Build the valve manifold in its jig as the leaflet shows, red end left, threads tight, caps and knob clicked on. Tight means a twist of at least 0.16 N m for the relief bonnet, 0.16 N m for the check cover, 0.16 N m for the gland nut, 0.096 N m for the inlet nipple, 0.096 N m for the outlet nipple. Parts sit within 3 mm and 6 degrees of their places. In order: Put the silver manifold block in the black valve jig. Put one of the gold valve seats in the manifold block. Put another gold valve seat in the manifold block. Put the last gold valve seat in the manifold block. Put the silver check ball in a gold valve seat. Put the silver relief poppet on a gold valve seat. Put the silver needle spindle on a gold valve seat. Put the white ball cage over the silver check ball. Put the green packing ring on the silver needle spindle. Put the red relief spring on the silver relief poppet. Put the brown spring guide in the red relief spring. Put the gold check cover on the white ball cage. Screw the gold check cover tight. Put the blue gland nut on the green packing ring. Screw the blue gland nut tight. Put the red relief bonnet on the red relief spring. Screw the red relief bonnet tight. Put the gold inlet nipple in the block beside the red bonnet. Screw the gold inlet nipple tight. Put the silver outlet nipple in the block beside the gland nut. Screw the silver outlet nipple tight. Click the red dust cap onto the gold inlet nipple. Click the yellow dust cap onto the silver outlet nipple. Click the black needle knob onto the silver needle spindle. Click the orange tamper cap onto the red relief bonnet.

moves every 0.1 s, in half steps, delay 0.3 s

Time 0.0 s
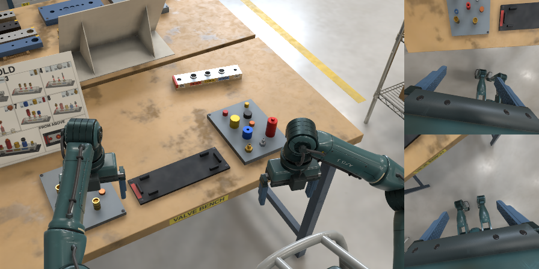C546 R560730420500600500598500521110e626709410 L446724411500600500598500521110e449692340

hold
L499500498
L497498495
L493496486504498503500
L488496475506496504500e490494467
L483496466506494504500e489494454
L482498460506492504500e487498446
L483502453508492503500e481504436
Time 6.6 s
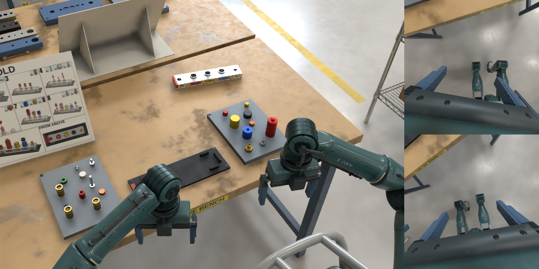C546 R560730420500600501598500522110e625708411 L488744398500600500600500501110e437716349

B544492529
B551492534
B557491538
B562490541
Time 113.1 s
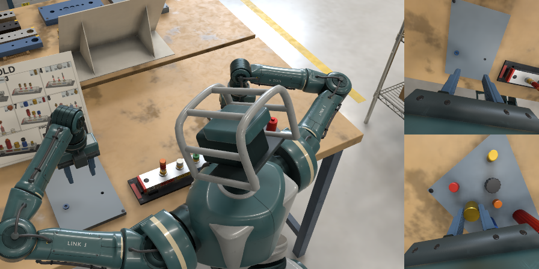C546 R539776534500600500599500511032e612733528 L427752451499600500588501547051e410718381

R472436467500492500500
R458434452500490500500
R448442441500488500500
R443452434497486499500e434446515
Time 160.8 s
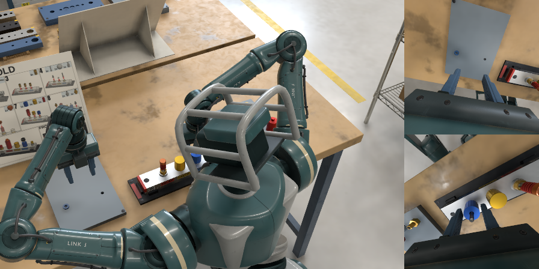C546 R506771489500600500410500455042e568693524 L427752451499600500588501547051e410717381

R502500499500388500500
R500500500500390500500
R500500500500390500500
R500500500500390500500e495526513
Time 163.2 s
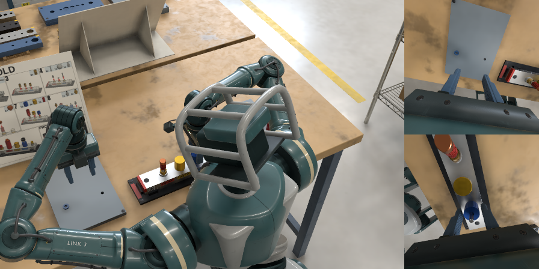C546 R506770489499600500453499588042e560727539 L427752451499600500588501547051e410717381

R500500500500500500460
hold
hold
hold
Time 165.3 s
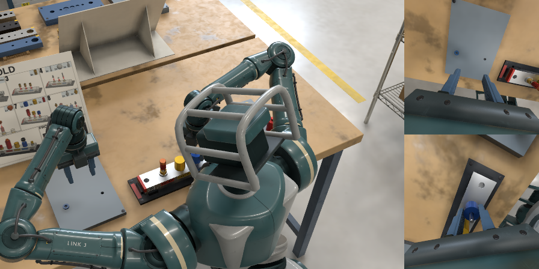C546 R506770488500600500574500433032e565708533 L427752451499600500588501547051e410718381

R501502502500610500500e506468481
R499502503500610500500
R499502503500610500500
R499502503500612500500
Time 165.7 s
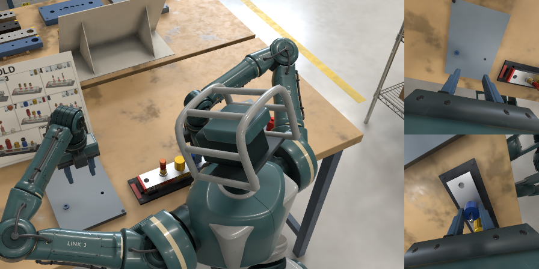C546 R506770488500600500512500401032e567702530 L427752451499600500588501547051e410718381

R499502503502612499500e503464474
R499502503502610499500
R500502504501610502500
R500500504501610502500e504462467
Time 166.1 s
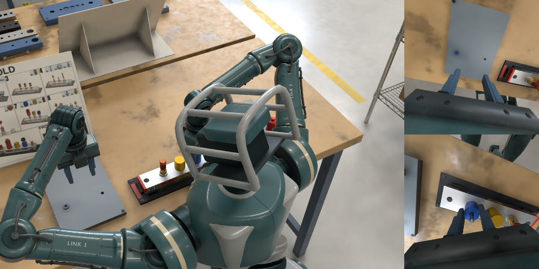C546 R506771488500600500435500424032e568695525 L427752451499600500588501547051e410718381

R500500504502608499500
R500500504502598499500
R500500504502584499500
R500500504502556499500
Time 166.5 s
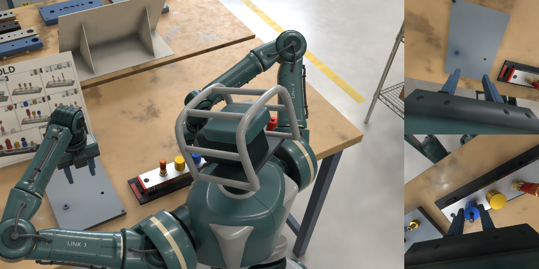C546 R506771488499600500400499496032e568688519 L427752451499600500588501547051e409717381

R500500504502530499515
R500500504502512499510
hold
R500500500500500500500
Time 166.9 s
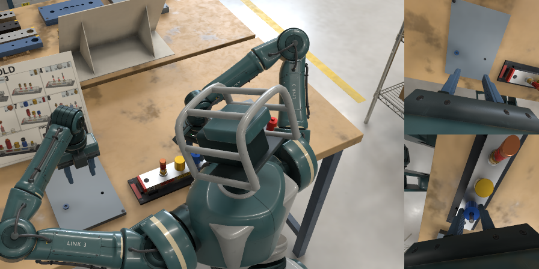C546 R506771488499600500412500547032e568683514 L427752451499600500588501547051e409717381

R500500500500492500500
R500500500500454500500
R499500498500412500500
R502502499500392500500e501534533
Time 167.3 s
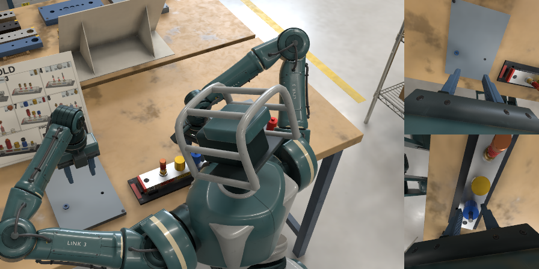C546 R506771489500600500413500549042e568684514 L427752451499600500588501547051e409717381

R502502499500390500500
R500500500500390500500
R498500501500388500500
R500500500500388500500e496532524
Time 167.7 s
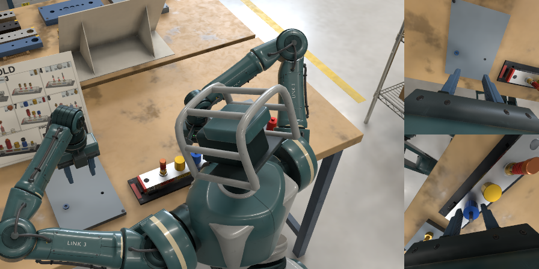C546 R506771489499600500401499488042e568690521 L427752451499600500588501547051e410718381

R499500498500390500500
R499500498500390500500
R500500500500390500500
R500500500500390500500e495526516
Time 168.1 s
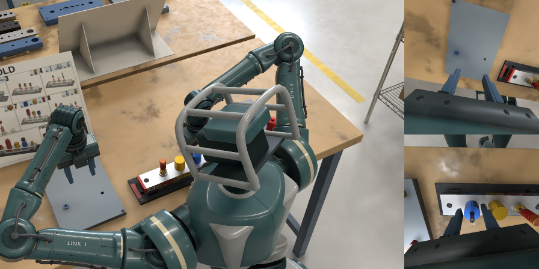C546 R506771489499600500451500413042e567698527 L427752451499600500588501547051e410718381

R500500500502388499500
R500500500500388500500
R502502499500390500500e495528513
R500502500500390500500
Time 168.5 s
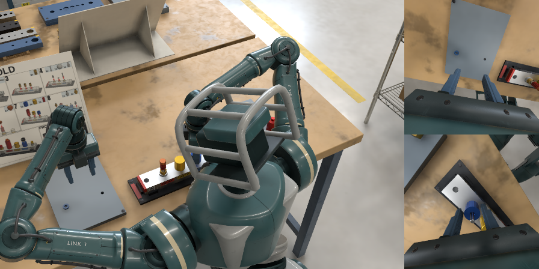C546 R506771489499600500521500402042e566704531 L427752451499600500588501547051e410717381

R499500498500390500500
R500500500500390500500e492526511
R500500500500388500500
R500500500500388500500
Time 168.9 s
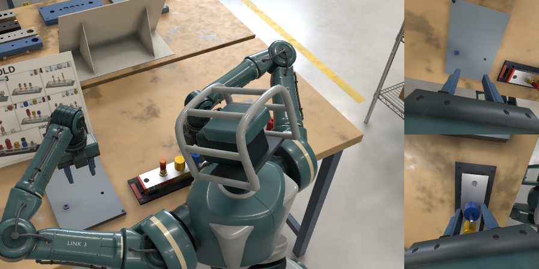C546 R506771489499600500586501449042e565711535 L427752451499600500588501547051e410718381

R500500500502390499500e492522506
R500500500502390499500
R499500498499388498500e493522508
R500500500499388498500
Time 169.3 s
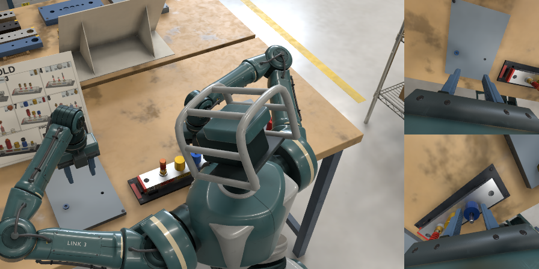C546 R506771489499600501592501539042e563716537 L427752451499600500588501547051e410718381

R500500500500390500500
R500502500500390500500e494522505
R500502500500388500500
R500500500500388500500
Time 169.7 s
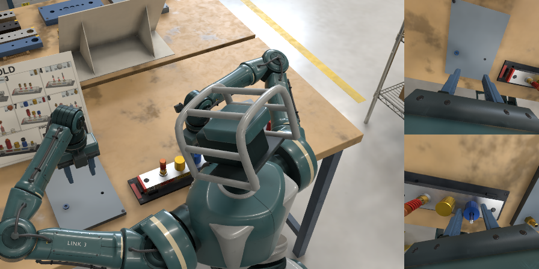C546 R506771489500600500534500594042e562722538 L427752451499600500588501547051e410718381

R500500500500398500500e493518504
R500500500500436500500
R502500499500476500500
hold
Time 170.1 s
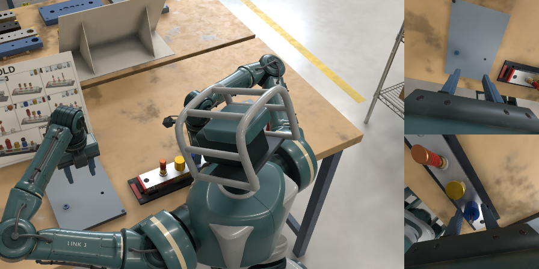C546 R506771489500600500463500593042e560727539 L427752451499600500588501547051e410718381

R500500500500500500460
R500500500500500500460
R500500500500502500462
R500500500
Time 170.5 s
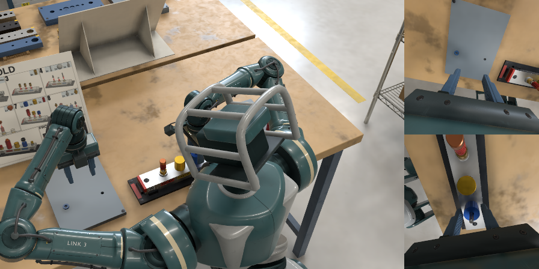C546 R506771489500600500446500584042e560727539 L427752451499600500588501547051e409718381

hold
hold
R500500500500546500500
R500500500500592500500
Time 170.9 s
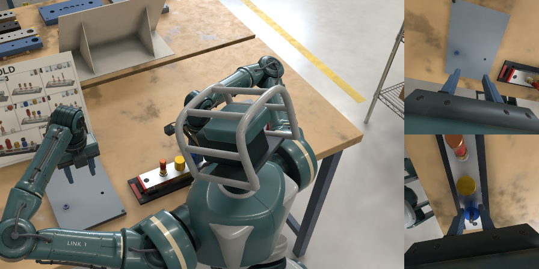C546 R506771489500600500446500584032e560727539 L427752451499600500588501547051e410718381

R500500500500610500500e508474494
R500500500500612500500
R500500500500612500500
R500500500500612500500e508474494
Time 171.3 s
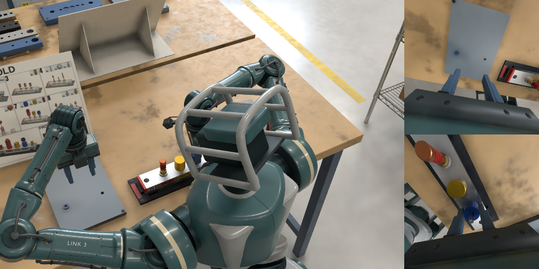C546 R506771489499600500497500600032e561724539 L427752451499600500588501547051e410718381

R500500500500612500500
R500500500500610500500
R501500502500612500500e506474490
R501500502500612500500
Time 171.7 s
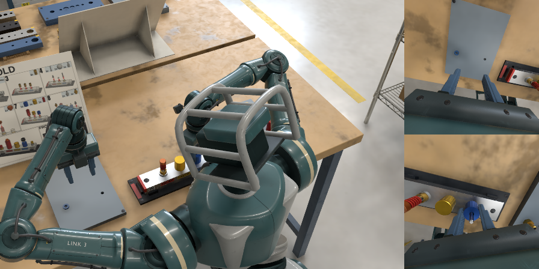C546 R506771489499600500572500569032e563719537 L427752451499600500588501547051e410718381

R501500502500612500500
R501500502500612500500e505472488
R501500502500612500500
R501500502500612500500e509470487
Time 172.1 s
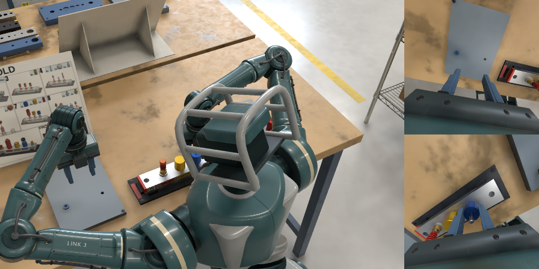C546 R506771488499600500600501493032e564714536 L427752451499600500588501547051e410718381

R501500502500612500500
R501500502500612500500
R501500502500612500500e505470484
R501500502500612500500
